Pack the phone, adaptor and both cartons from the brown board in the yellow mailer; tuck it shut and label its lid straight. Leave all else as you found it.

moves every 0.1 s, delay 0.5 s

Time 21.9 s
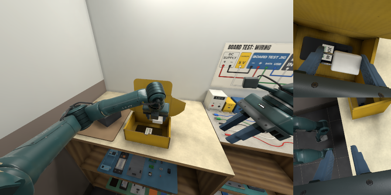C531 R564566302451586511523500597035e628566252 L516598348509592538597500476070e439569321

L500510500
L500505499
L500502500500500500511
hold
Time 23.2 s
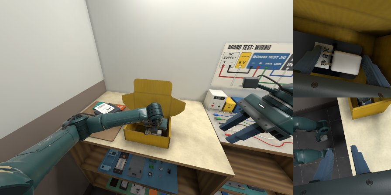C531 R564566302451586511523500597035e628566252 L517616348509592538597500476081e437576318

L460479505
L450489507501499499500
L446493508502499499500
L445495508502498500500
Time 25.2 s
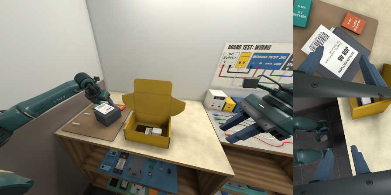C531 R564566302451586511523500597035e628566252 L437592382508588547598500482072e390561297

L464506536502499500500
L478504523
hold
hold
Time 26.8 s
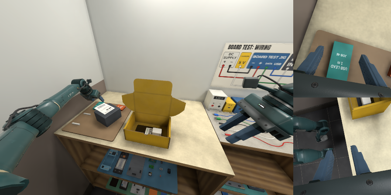C531 R564566302451586511523500597035e628566252 L411610415509585551599500484072e408564311

L500500500
L500500500500500501460
L499500500500500501460
L499500500500500500460
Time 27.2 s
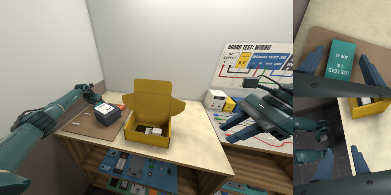C531 R564566302451586511523500597035e628566252 L412616415509585551599500483072e409567312

L500500500500500500460
L501500500500500500460
L500500500500500500490
L500500500500500500490
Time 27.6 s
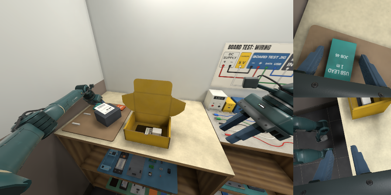C531 R564566302451586511523500597035e628566252 L411617415508585551599501483062e409567312

L500500500500500500490
L500500500500500500490
hold
hold
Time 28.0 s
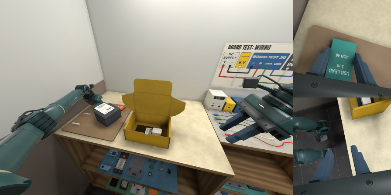C531 R564566302451586511523500597035e628566252 L411617415508585551599500483046e409567312

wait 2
L500485500
L501468500
L502455499
L504453496
L511461488500501499500
L519473479
L527486470500501500500
L533495464
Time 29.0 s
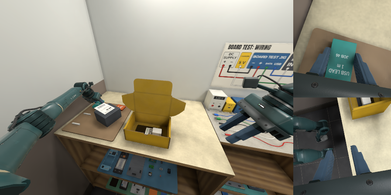C531 R564566302451586511523500597035e628566252 L412608415508585552599500483046e407562312

L537500460
L538501459499501500500
L538501459499502500500
L539501460
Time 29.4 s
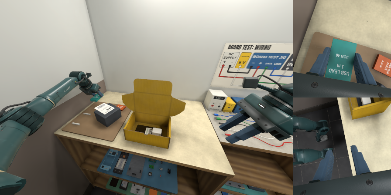C531 R564566302451586511523500597035e629566252 L417593409509585552599500483046e398560306

L539502459
L539502460499501499500e495497495
L539502461e499499499
L540501463500502500500
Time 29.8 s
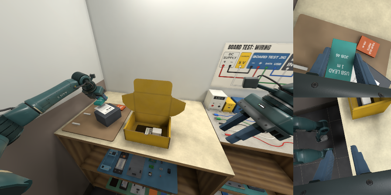C531 R564566302451586511523500597035e628566252 L433592391509585552598501482046e391561298

L543501467
L543502471499501500500
L545501477
L547501482499501500500
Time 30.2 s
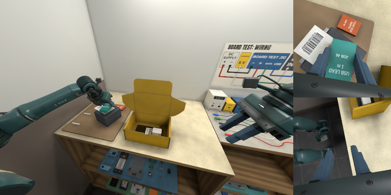C531 R564566302451586511523500597035e628566252 L449593374510585552598500481046e389561296

L551501489
L553500495500501500500
L555501499500502500500
L552500501
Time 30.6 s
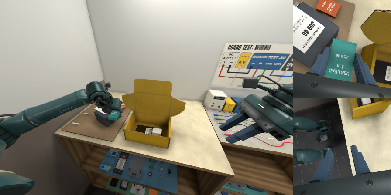C531 R564566302451587511523500597035e628566252 L466593360511585551598500479046e396565302

L532500501
L511500500
hold
hold
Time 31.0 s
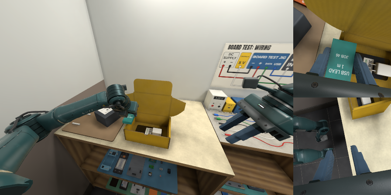C531 R564566302451587511523500597035e628566252 L488593356511585551597500478046e414568314

L500515501
L500531501
L499538501
L499536500e494512493
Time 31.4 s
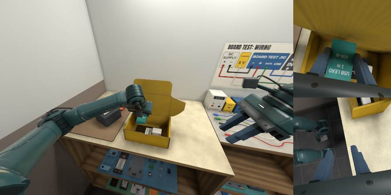C531 R564566302451587511523500597035e628566252 L499593356512585551597500477046e422569317

L499530500500501500500
L500523500
L500516500
L500511500
